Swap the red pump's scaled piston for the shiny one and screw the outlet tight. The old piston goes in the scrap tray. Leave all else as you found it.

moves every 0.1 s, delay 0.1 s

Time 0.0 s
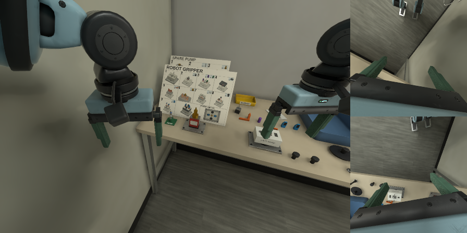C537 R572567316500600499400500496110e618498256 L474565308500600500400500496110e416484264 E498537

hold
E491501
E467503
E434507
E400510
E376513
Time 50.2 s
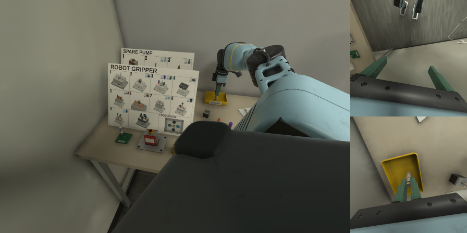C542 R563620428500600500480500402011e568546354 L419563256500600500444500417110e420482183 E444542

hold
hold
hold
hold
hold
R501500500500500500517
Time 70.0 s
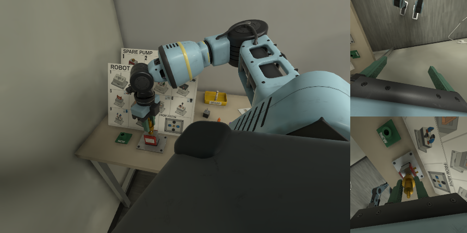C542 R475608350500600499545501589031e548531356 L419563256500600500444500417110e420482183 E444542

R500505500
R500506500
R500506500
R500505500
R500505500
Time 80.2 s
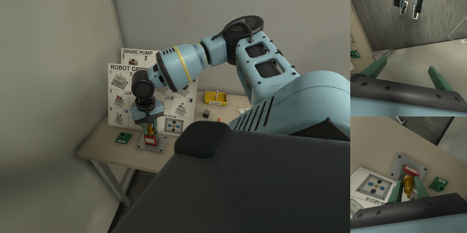C542 R475614350500600499407500463031e545528356 L419563256500600500444500417110e420482183 E444542

R500500500500552500500e501500500
R500500500500553500500
R500500500500553500500
R500500500500549499500
R500500500500530500500
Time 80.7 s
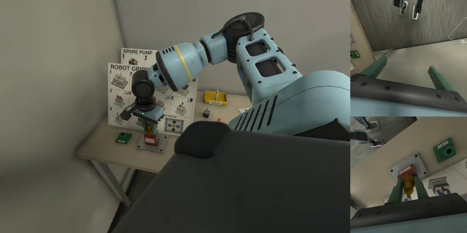C542 R475614350500600500418500557031e545527356 L419563256500600500444500417110e420482183 E444542

R500500500500510500500
hold
hold
R500500500500491500514
R500500500500479500500
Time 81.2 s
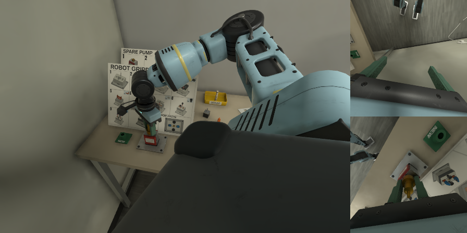C542 R475614350500600500436500577031e544526355 L419563256500600500444500417110e420482183 E444542

R500500500500464500500e502504501
R500500500500452500500
R500500500500446500500
R500500500500444500500
R500500500500445500500e501505501
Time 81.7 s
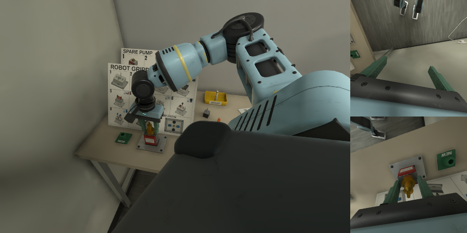C542 R475614350500600500401500516045e544527356 L419563256500600500444500417110e420482183 E444542

R500500500500445500500
R501500500500445500500
R500499500500445500500
R500500500500445500500
R500500500500445500500e502504501
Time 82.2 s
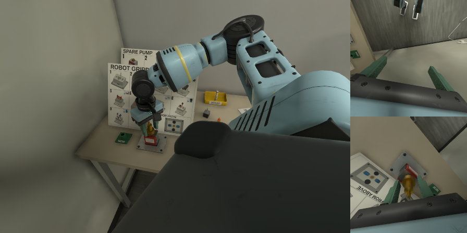C542 R475613350500600499436500423045e545528356 L419563256500600500444500417110e420482183 E444542

R500500500500445500500
R500500500500445500500
R500500500500444501500
R500500500500445501500
R500500500501445500500e502504501
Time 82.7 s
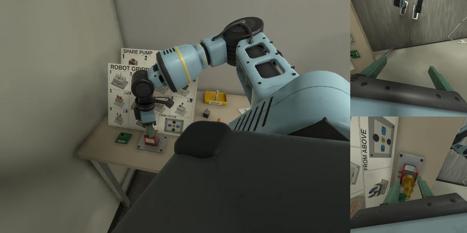C542 R475614350500600499535499406045e545529356 L419563256500600500444500417110e420482183 E444542

R500500500501444500500
R500500500500445500500
R500499500500445500500
R500500500500445500500
R500500500500445501500e502505501
